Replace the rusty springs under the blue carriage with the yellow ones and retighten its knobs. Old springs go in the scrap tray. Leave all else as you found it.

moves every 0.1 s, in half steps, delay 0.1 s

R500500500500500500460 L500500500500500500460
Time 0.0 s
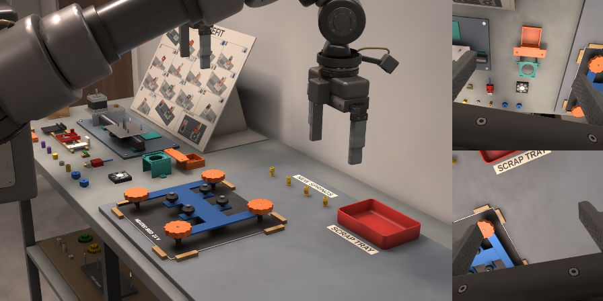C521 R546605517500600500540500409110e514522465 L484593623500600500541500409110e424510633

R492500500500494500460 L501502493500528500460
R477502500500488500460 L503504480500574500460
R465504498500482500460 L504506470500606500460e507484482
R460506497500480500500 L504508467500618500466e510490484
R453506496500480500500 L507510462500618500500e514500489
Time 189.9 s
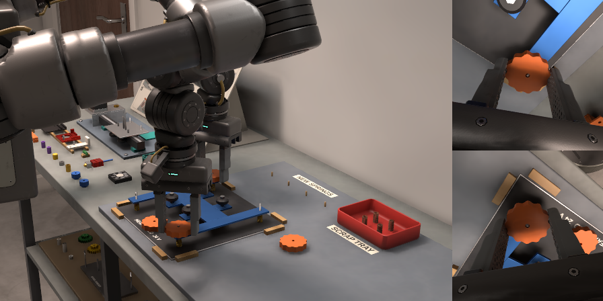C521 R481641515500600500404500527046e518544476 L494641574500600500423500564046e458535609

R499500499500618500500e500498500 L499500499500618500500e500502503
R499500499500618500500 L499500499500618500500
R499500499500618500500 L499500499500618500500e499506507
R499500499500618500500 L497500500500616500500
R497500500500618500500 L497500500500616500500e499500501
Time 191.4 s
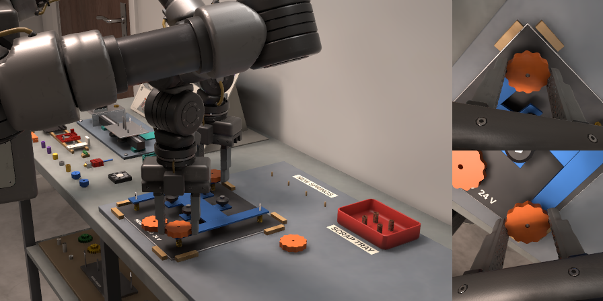C521 R481641515500600500599500489046e518545476 L494641574500600500587500450046e458533607

hold
hold
R499500501500498500510 L500500500500500500510
hold
hold
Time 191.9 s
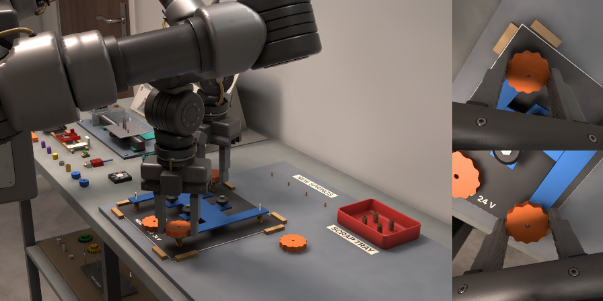C521 R481641515500600500598500482046e518545476 L494641574500600500583500444052e458533607

hold
R500500500500500500500
hold
R501498499500476500500 L499500499500476500500
R500498500500432500500 L499500501500432500500
R500500500500400500500 L499500501499398499500
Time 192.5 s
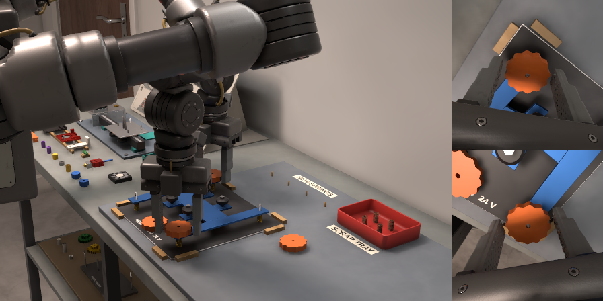C521 R481641515500600500599500488056e519545476 L494641574500600500586500449056e458533607

R500500500500386500500e500496500 L500498500499386499500
R500500500500382500500 L500500500500382500500
R500500500500382500500 L500500500500382500500
R500500500500384500500e500496500 L500500500500384500500
R500500500500384500500 L500498500500384500500
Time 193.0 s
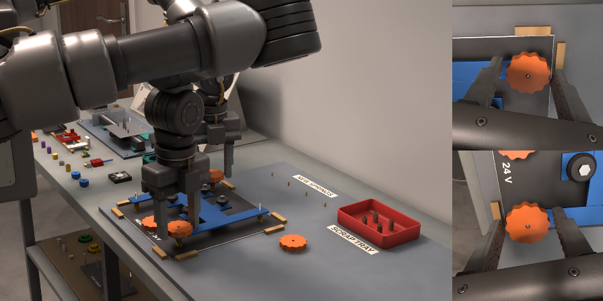C521 R481641515500600500569500573056e518545476 L494641574500600500592500539056e458539612

R500500500500382500500 L500500500500384500500e500520508
R499500501500382500500 L500500500500384500500
R500500500500384500500e500494500 L500500500500382500500
R499500499500384500500 L500500500500384500500
R500500500500382500500 L499500501500382500500
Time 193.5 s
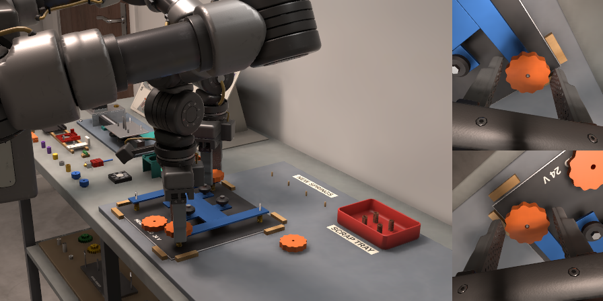C521 R481641515500600500476500597056e518545476 L494641573500600500517500599056e457545614

R500498500500382500500e500494500 L499500501500384500500e499516507
R500500500500382500500 L500500500500382500500e500498500
R500500500500384500500 L501500499500384500500
R499500499500382500500 L500500497500382500500e500498500
R500498500500384500500 L499500499499384501500e500498500
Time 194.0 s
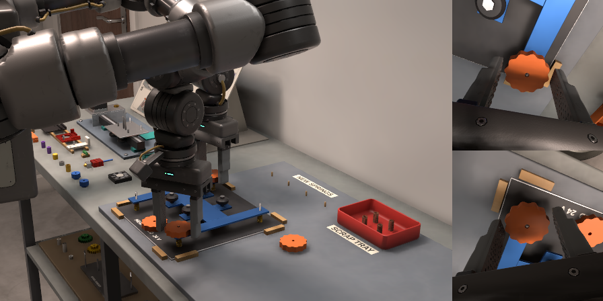C521 R481641515500600500405500531056e518544477 L494641574500600501425500567056e457548616

R500500500500382500500 L500500500500382500500e500498500
R500500500500382500500 L500500500500382500500e499494501
R500500500500384500500 L500500500500384500500
R500498500500384500500e500494500 L500498500500384500500e499498501
R500500500500384500500 L499500501500382500500e500498500
